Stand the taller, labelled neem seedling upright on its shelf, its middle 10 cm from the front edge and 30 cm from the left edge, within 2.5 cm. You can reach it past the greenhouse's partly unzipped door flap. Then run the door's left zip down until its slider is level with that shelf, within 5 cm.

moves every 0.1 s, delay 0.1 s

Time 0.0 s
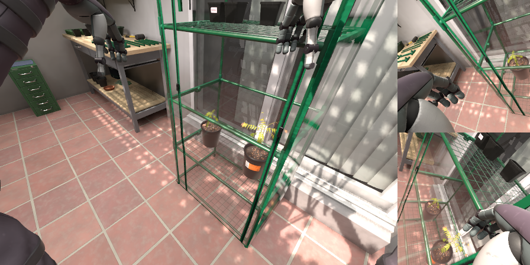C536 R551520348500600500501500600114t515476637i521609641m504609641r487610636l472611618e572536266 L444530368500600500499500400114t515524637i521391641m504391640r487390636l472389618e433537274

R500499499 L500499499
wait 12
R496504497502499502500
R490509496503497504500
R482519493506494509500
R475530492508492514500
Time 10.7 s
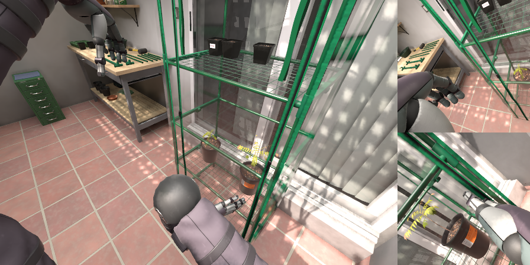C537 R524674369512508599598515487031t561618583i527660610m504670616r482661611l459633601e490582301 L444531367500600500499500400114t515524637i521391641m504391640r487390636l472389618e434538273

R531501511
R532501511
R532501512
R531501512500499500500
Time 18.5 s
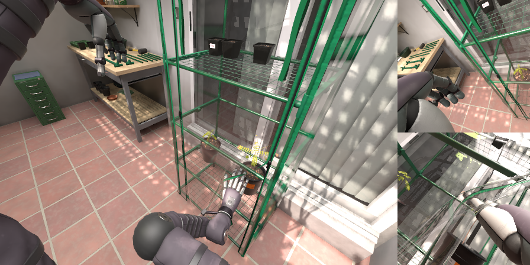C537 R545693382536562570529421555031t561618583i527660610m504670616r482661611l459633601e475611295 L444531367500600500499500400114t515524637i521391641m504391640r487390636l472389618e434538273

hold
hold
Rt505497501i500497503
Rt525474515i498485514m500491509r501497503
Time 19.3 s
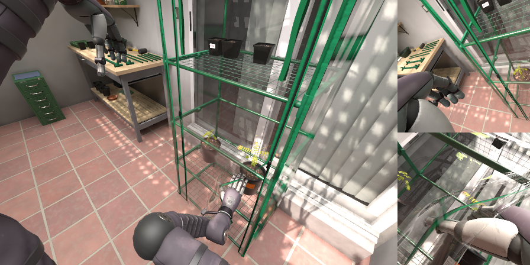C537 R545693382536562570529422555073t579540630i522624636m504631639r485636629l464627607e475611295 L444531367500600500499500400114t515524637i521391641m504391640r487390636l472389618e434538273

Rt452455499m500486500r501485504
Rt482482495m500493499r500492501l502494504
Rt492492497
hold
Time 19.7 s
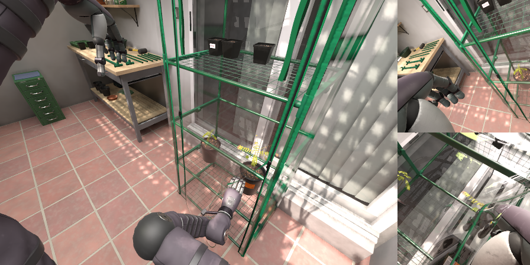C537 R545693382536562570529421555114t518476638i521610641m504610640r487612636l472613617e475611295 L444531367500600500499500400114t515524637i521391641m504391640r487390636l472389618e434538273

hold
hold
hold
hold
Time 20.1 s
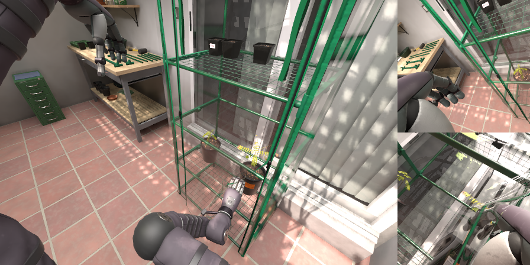C537 R545693382536562570529421555114t515475637i521610641m504610640r487610636l472611618e475611295 L444531367500600500499500400114t515524637i521391641m504391640r487390636l472389618e434538273

hold
hold
hold
hold
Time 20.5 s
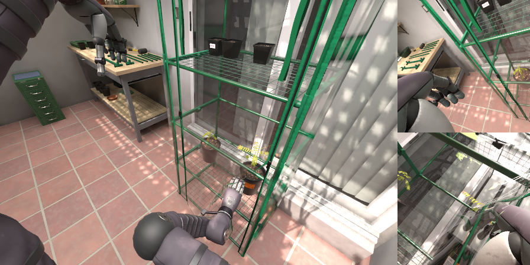C537 R545693382536562570529421555114t515475637i521610641m504610640r487610636l472611618e475611295 L444531367500600500499500400114t515524637i521391641m504391640r487390636l472389618e434538273

hold
hold
hold
hold
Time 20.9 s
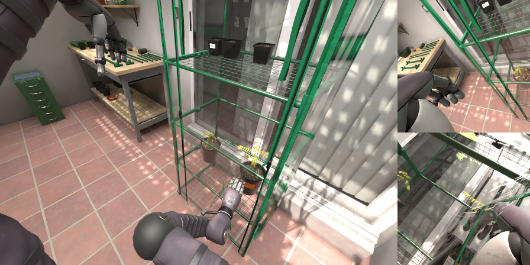C537 R545693382536562570529421555114t515475637i521610641m504610640r487610636l472611618e475611295 L444531367500600500499500400114t515524637i521391641m504391640r487390636l472389618e434538273

hold
hold
hold
hold
hold
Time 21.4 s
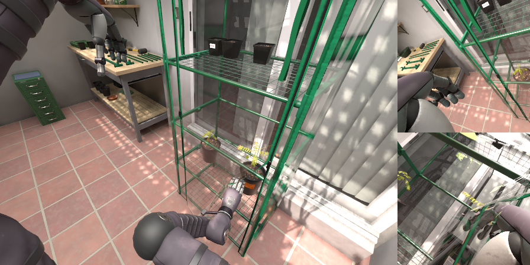C537 R545693382536562570529421555114t515475637i521610641m504610640r487610636l472611618e475611295 L444531367500600500499500400114t515524637i521391641m504391640r487390636l472389618e434538273

hold
hold
hold
hold
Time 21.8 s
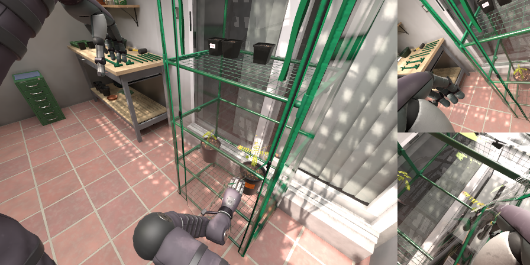C537 R545693382536562570529421555114t515475637i521610641m504610640r487610636l472611618e475611295 L444531367500600500499500400114t515524637i521391641m504391640r487390636l472389618e434538273

hold
hold
R504499500t500508502i500490500m500490500r500490500l501494503
R508498500500501501500t500511502i500488500m500488500r500488500l501490503
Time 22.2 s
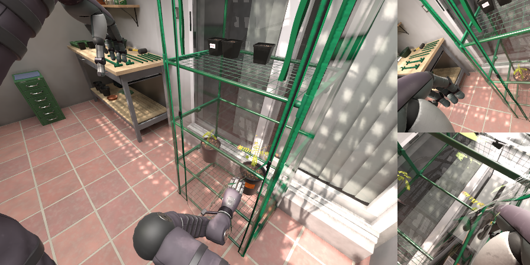C537 R545693382536562570529421555114t515475637i521609641m504609640r487610636l472611618e475611295 L444531367500600500499500400114t515524637i521391641m504391640r487390636l472389618e434538273

R515497501499503501500t500512502i500489500m500488500r500488500l500490502
R521496502498505502500t500514500i500488500m500488500r500488500l500489500e506493509
R526495505496506502500t500513500i500488500m500488500r500488500l500490499e509491512
R529495509496507502500t500512500i500488500m500488500r500489500l500490499
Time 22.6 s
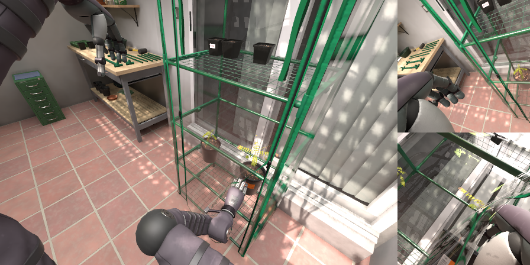C537 R549693382537563568531423555084t515493640i521592641m504592640r487592636l473596621e476610297 L444531367500600500499500400114t515524637i521391641m504391640r487390636l472389618e434538273

R530496515496506502500t500507501i500496500m500497500r500494500l500493500
R528497521496505503500t501522500i500489499m500494499r500495500l500493500
R526497524496504503500t500505500i500496500m500498500r500495500l500494500
R524498525496504503500t500513499i500491499m500494500r500495500l500495500
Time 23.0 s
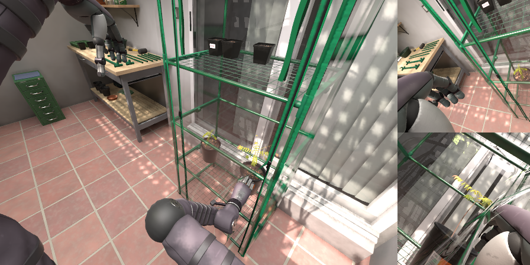C537 R559692387540568562537426556055t516511640i521580640m504583640r487583636l473585621e481607302 L444531367500600500499500400114t515524637i521391641m504391640r487390636l472389618e434538273

R520499524t499489500i500504501m500500501r500501500l500502500
R518500522498502501500i500504500
R515502519
R512502516t500496499m500501500
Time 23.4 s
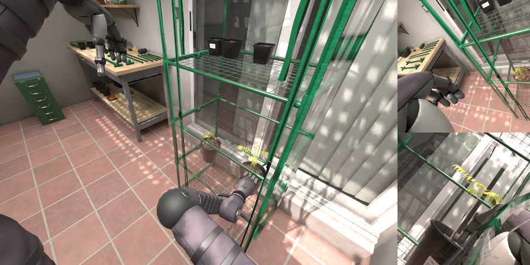C537 R565692395540570558540429558063t515504640i521582641m504582641r487582636l473585621e487606309 L444531367500600500499500400114t515524637i521391641m504391640r487390636l472389618e434538273

R510503512
R509503510
R507502508
R504501506
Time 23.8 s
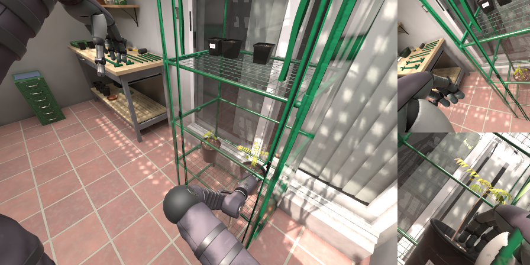C537 R568693399540571558541429558065t515502639i521582640m504582641r487582636l473586621e490607313 L444531367500600500499500400114t515524637i521391641m504391640r487390636l472389618e434538272

hold
hold
hold
hold
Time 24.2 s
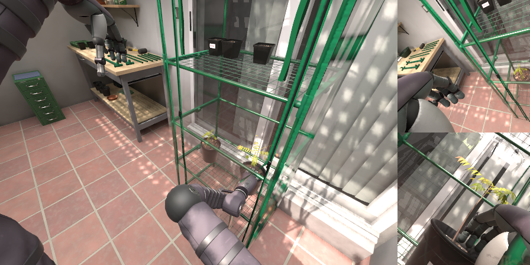C537 R569694400540571558540429558065t515502639i521582640m504582641r487582636l473586621e491608314 L444531367500600500499500400114t515524637i521391641m504391640r487390636l472389618e434538272

hold
hold
hold
hold
hold
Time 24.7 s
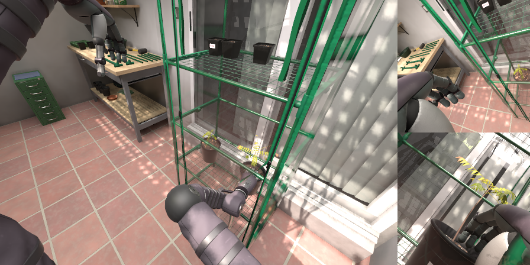C537 R569694400540571558540429558065t515502639i521582640m504582641r487582636l473586621e491608314 L444531367500600500499500400114t515524637i521391641m504391640r487390636l472389618e434538272

hold
hold
Rt500502500i500497500m500496500r500496500l500496500
Rt500504500i500495500m500495500r500495500l500495500
Ri500495500m500495500r500495500l500495500
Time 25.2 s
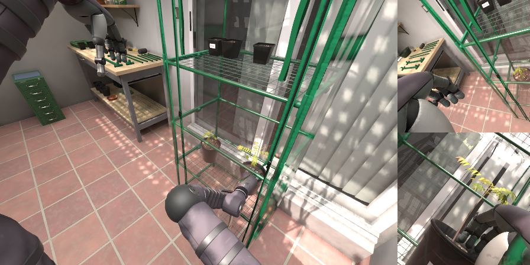C537 R569694400540571558540429558062t515503639i521581640m504580641r487580636l473583621e491608314 L444531367500600500499500400114t515524637i521391641m504391640r487390636l472389618e434538272

Rt500503500i500495500m500495500r500495500l500495500
Rt500503500i500495500m500495500r500495500l500495500
Ri500495500m500495500r500495500l500495500
Rt500503500i500495500m500495500r500495500l500495500
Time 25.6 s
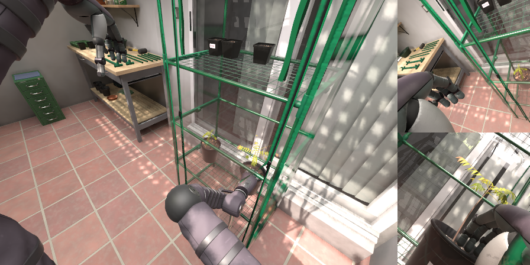C537 R569694400540571558540429558051t515507639i521574640m504574641r487574636l473577621e491608314 L444531367500600500499500400114t515524637i521391641m504391640r487390636l472389618e434538272

Rt500503500i500495500m500495500r500495500l500495500
Rt500504500i500495500m500495500r500495500l500495500
Rt500504500i500495500m500495500r500495500l500495500
Rt500504500i500496500m500495500r500495500l500495500
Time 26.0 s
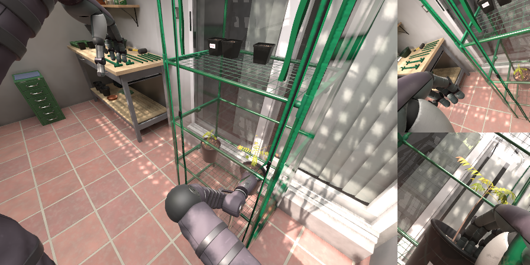C537 R569694400540571558540429558041t515511639i521567640m504567641r487567636l473571621e491608314 L444531367500600500499500400114t515524637i521391641m504391640r487390636l472389618e434538272

Rt500505500i500496500m500495500r500495500l500495500
Rt500505500i500496500m500495500r500495500l500495500
Rt500505500i500496500m500495500r500495500l500495500
Rt500505500i500495500m500495500r500495500l500495500
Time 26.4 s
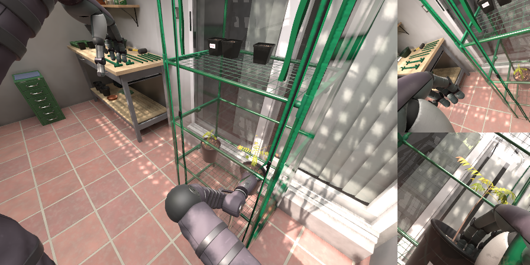C537 R569694400540571558540429558029t515517639i521562640m504561641r487561636l473564621e491608314 L444531367500600500499500400114t515524637i521391641m504391640r487390636l472389618e434538272

Rt500505500i500495500m500495500r500495500l500495500
Rt500505500i500495500m500495500r500495500l500495500
R501500499t500504500i500495500m500495500r500495500l499500500
R501500499t499505500i500495500m500495500r500499500l500501500
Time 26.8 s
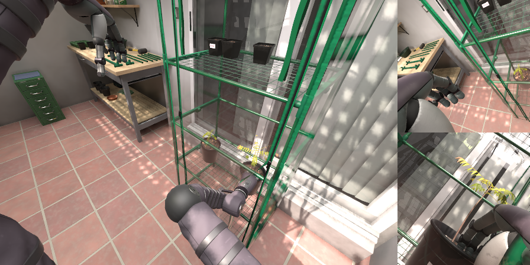C537 R569693401541570558540429558017t516523639i521556640m504554641r487555636l473559621e491608314 L444531367500600500499500400114t515524637i521391641m504391640r487390636l472389618e434538273

Rt499505500i500495500m500495500
Rt499500500i500495500m500494500
Rt500499500i500495500m500499499
Ri500495500
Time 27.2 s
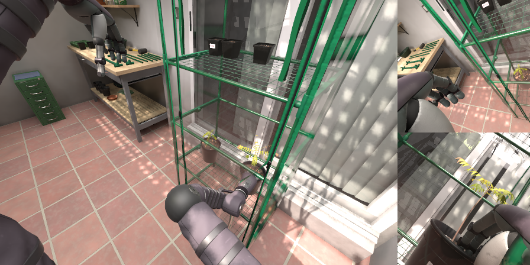C537 R569693401540570558540429558010t515525640i521550641m504551642r487556637l473560621e491608314 L444531367500600500499500400114t515524637i521391641m504391640r487390636l472389618e434538273

Rt501510498i500497498m500496497r501497499l500499500
Rt502520495i499493496m500494498r501495498
Rt502527491i498488493m500492497r501494497l500498499
Rt502522493m500491496r501493497
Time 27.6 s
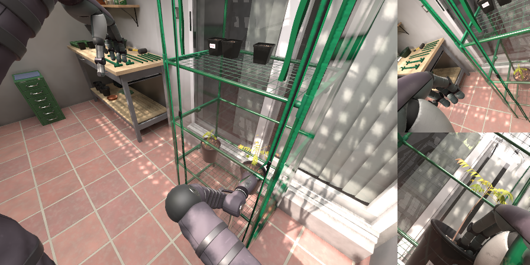C537 R569693401540570558540429558002t515532638i521548640m504550640r487557637l473560621e491608314 L444531367500600500499500400114t515524637i521391641m504391640r487390636l472389618e434538272

Ri498487494m501489495
hold
Rr501492496
hold
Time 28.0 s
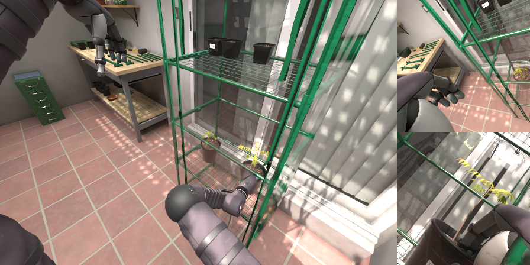C537 R569693401540570558540429558000t515533638i520548640m505549640r488557637l473558620e491608314 L444531367500600500499500400114t515524637i521391641m504391640r487390636l472389618e434538272

hold
hold
hold
hold
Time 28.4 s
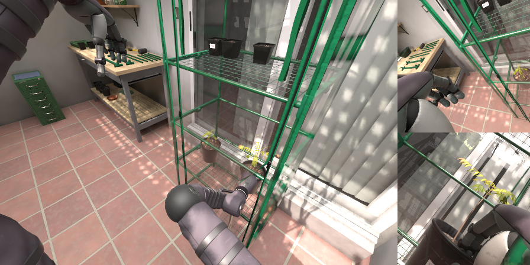C537 R569693401540570559540429558000t516533639i520548640m505548640r488556637l473558620e491608314 L444531367500600500499500400114t515524637i521391641m504391640r487390636l472389618e434538272

R501499498501501500500
R501497498502501499500
R501493498503501498500
R500488498505501497500e494505495
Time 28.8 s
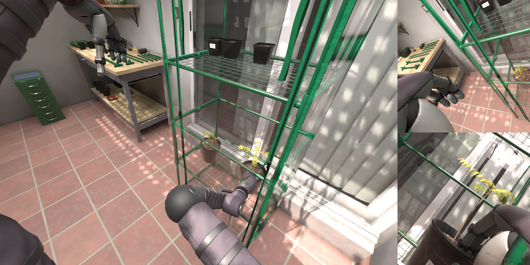C537 R569693401541570559540428557000t516533639i520547640m505548640r488556637l473558620e491608314 L444531367500600500499500400114t515524637i521391641m504391640r487390636l472389618e434538272

R500485498506501496500
R500482498507501495500
R500484498507500495500t501522492m500492495r500495498
R500486499506500496500
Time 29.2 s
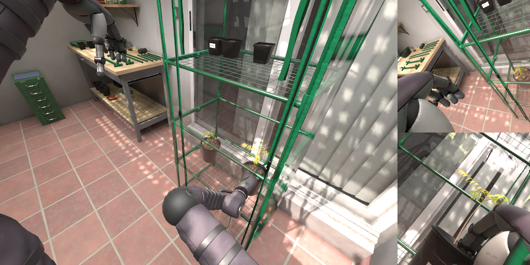C537 R569690400543566561538425554002t516530639i520549641m505547641r488555637l473558620e489609312 L444531366500600500499500400114t515524637i521391641m504391640r487390636l472389618e434538272

hold
R499490499
R499492499503500497500
R499493499504500497500
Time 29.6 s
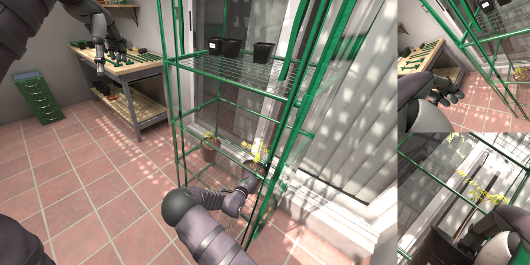C537 R569688400544564563537423552003t515530639i520549641m505547641r487555637l473558620e488609311 L444531366500600500499500400114t515524637i521391641m504391640r487390636l472389618e434538272

hold
hold
R500496499503500498500
hold
hold
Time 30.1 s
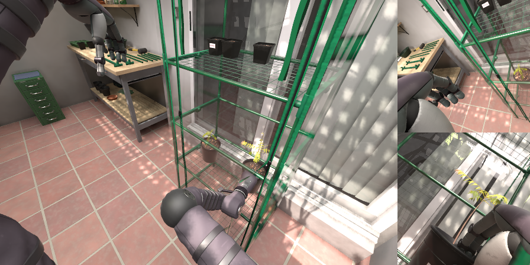C537 R569687400545562564536422551003t515530639i520549641m505547641r487555637l473558620e488610311 L444531366500600500499500400114t515524637i521391641m504391640r487390636l472389618e434538272

R498496498503498498500
R495497497502496498500
R490497496502492498500
R485497496503488498500
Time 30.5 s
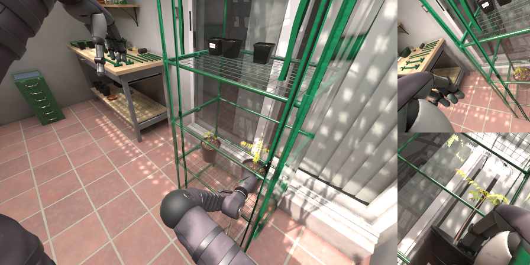C537 R568687400543562565535422551003t515530639i520549641m505547641r487555637l473558620e488610311 L444531366500600500499500400114t515524637i521391641m504391640r487390636l472389618e434538272

R480496495503483498500
R476497496503480498500
R473497499502478498500
R472498503502478498500
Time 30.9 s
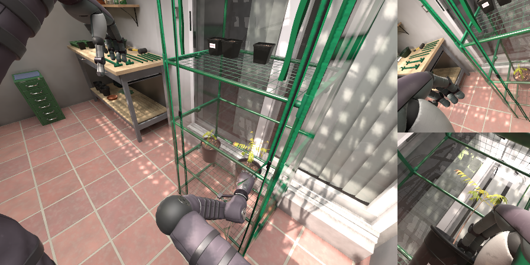C537 R561687400531562572524421557003t515530639i520549641m505547641r487555637l473558620e485613308 L444531366500600500499500400114t515524637i521391641m504391640r487390636l472389618e434538272

R471498508502478499500
R471498513503478499500
R472498518503479499500
R473499522503480499500
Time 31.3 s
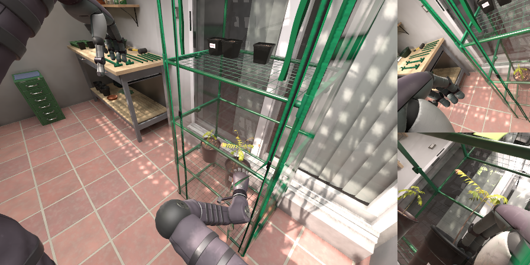C537 R550688403513562577509422561003t515530639i520549641m505547641r487556637l473558620e484618308 L444531367500600500499500400114t515524637i521391641m504391640r487390636l472389618e434538272

R475499524503482499500
R477500525503484499500t500523493i500487493r501494497
R479500524503486500500t502525492i499486493m500493496
R481501523502488500500e513504512
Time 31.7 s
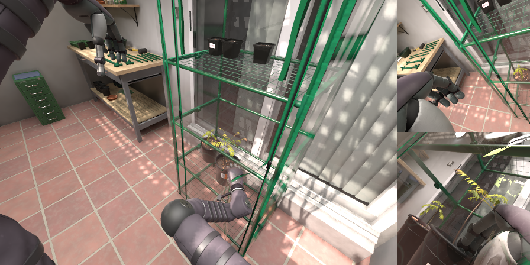C537 R541689411497562578496422562003t515530639i521548641m505547641r487556638l473558620e487622311 L444531366500600500499500400114t515524637i521391641m504391640r487390636l472389618e434538272

R485502519501491500500e514498513
R489502516501494499500e514494513
R494503511501496499500e511497509
R497503507500498500500e507499505
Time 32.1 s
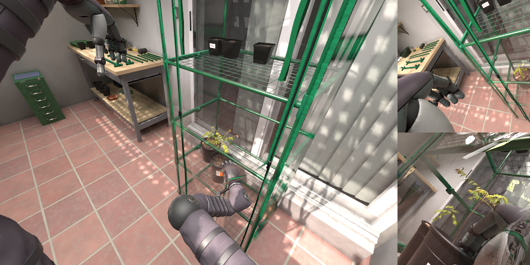C537 R536691418490564576490423563003t515530639i520549641m504547641r488556638l473558620e491622315 L444531366500600500499500400114t515524637i521391641m504391640r487390636l472389618e434538272

R499502504e504502503 Le502501504
Re501501501
R500500501501500500500
Re499500499
